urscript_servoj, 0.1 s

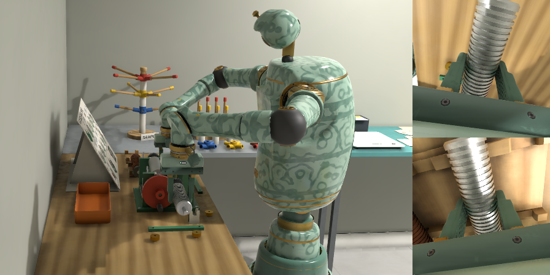R joints 90 65 -110 100 -120 74 101, 446 -379 37, 1 0 -100, -99 -11 -1, 41. L joints 103 73 -102 113 119 -99 -14, 429 371 170, 0 0 -100, 100 10 0, 41. Torso joints 312. Base. Camera 504 1817 708, -9 -97 -25, -100 8 5
servoj([1.5646, 1.1360, -1.9189, 1.7428, -2.0935, 1.2990, 1.7560]) # right
rq_move(159) # right
servoj([1.7981, 1.2776, -1.7755, 1.9729, 2.0771, -1.7323, -0.2489]) # left
rq_move(159) # left
set_torso([0.312])
set_base([0.000, 0.000, 0.0000])

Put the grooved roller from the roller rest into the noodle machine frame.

servoj([1.5655, 1.1390, -1.9197, 1.7472, -2.0946, 1.3004, 1.7565]) # right
rq_move(190) # right
servoj([1.8028, 1.2797, -1.7738, 1.9762, 2.0828, -1.7384, -0.2453]) # left
rq_move(191) # left
set_base([0.000, 0.000, 0.0001])
